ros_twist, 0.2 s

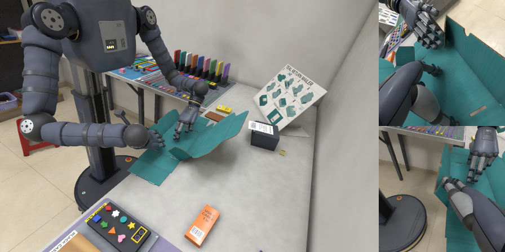R 383 -153 882, -48 1 -88, 10 99 -5, 30, tips 55 104 74, 27 144 96, 5 153 102, -18 145 97, -40 122 85. L 452 67 865, 1 -2 -100, -7 100 -2, 96, tips 15 10 123, 24 -106 124, 6 -106 125, -10 -40 66, -21 -39 60. Base. Camera 818 -591 1414, -38 74 -56, 85 52 12

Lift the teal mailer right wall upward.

right_twist: {linear: {x: 0.075, y: -0.131, z: -0.016}, angular: {x: 0.03, y: -0.35, z: -0.28}}
right_gripper: {position: 0.030}
right_thumb: {thumb_x: 0.000, thumb_y: 0.000, thumb_z: 0.000}
right_index: {index_x: 0.000, index_y: 0.000, index_z: 0.000}
right_middle: {middle_x: 0.000, middle_y: 0.000, middle_z: 0.000}
right_ring: {ring_x: 0.000, ring_y: 0.000, ring_z: 0.000}
right_little: {little_x: 0.000, little_y: 0.000, little_z: 0.000}
left_twist: {linear: {x: 0.000, y: 0.000, z: 0.000}, angular: {x: 0.00, y: 0.00, z: 0.00}}
left_gripper: {position: 0.087}
left_thumb: {thumb_x: 0.000, thumb_y: 0.000, thumb_z: 0.000}
left_index: {index_x: 0.000, index_y: 0.000, index_z: 0.000}
left_middle: {middle_x: 0.000, middle_y: 0.000, middle_z: 0.000}
left_ring: {ring_x: 0.000, ring_y: 0.000, ring_z: 0.000}
left_little: {little_x: 0.000, little_y: 0.000, little_z: 0.000}
cmd_vel: {linear: {x: 0.000, y: 0.000}, angular: {z: 0.00}}
